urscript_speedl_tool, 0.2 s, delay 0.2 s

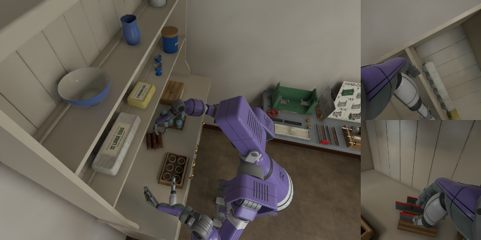R -132 1092 705, -12 88 -45, -99 -15 -3, 24, tips 15 26 125, 24 65 125, 6 65 125, -10 40 66. L -84 803 267, -32 -11 94, 94 -12 31, 96, tips 15 12 123, 21 -106 124, 4 -106 125, -13 -107 122. Base. Camera 1197, 0 80 60, 100 0 0

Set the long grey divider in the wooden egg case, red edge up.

speedl(in_tool([-0.026, 0.056, 0.012, 0.14, -0.08, -0.06]), a=5) # right
rq_move(216) # right
set_thumb([0.000, 0.019, -0.001]) # right
set_index([-0.002, -0.006, -0.003]) # right
set_middle([0.000, -0.008, -0.003]) # right
set_ring([0.000, 0.000, 0.000]) # right
speedl(in_tool([0.000, 0.000, 0.000, 0.00, 0.00, 0.00]), a=5) # left
rq_move(0) # left
set_thumb([0.000, 0.000, 0.000]) # left
set_index([0.000, 0.000, 0.000]) # left
set_middle([0.000, 0.000, 0.000]) # left
set_ring([0.000, 0.000, 0.000]) # left
set_base([0.000, 0.000, 0.00])
